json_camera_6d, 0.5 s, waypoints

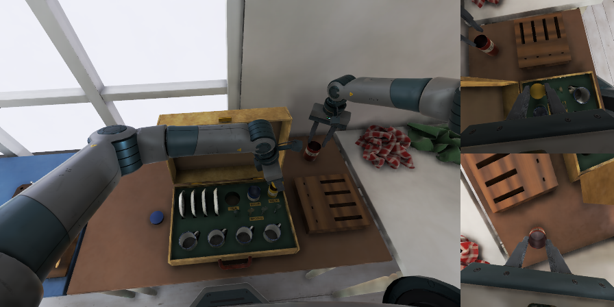R 357 -50 902, 0 60 80, -91 -33 25, 46. L 167 97 755, 35 54 77, 9 80 -60, 39. Base. Head -5 53. Camera 802, 0 -60 -80
{"right": {"position": [0.357, -0.050, 0.902], "rotation": [-0.417, 0.725, -0.549, -0.909, -0.331, 0.253], "gripper": 0.046}, "left": {"position": [0.167, 0.097, 0.755], "rotation": [0.931, -0.280, -0.234, 0.089, 0.795, -0.600], "gripper": 0.039}, "base": [0.000, 0.000, 0.000], "head": [-0.092, 0.920]}

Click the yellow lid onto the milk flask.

{"right": {"position": [0.357, -0.050, 0.902], "rotation": [-0.417, 0.725, -0.548, -0.909, -0.331, 0.254], "gripper": 0.046}, "left": {"position": [0.163, 0.094, 0.758], "rotation": [0.931, -0.281, -0.235, 0.089, 0.795, -0.599], "gripper": 0.029}, "base": [0.000, 0.000, 0.000], "head": [-0.092, 0.919]}
